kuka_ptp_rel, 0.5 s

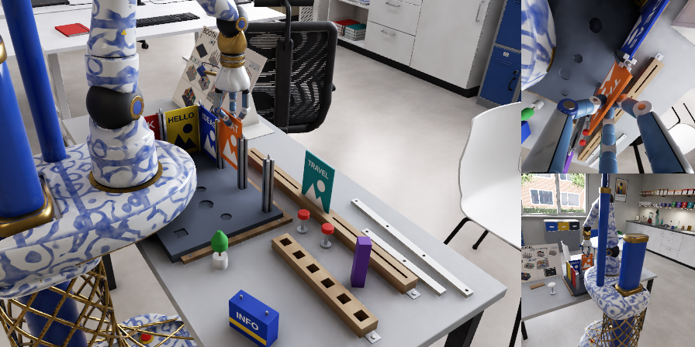R joints -36 7 -26 132 4 43 7, 364 57 197, -2 -1 -100, 100 0 -2, 0, tips 0 -10 145, 5 4 145, -5 4 146. Torso joints 575. Base. Camera -171 -903 735, 46 71 -54, 84 -53 2

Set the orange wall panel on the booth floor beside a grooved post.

PTP_REL {A1 -1.92, A2 6.33, A3 -2.86, A4 2.19, A5 6.66, A6 -7.19, A7 -6.34}
GRIP(24.0)
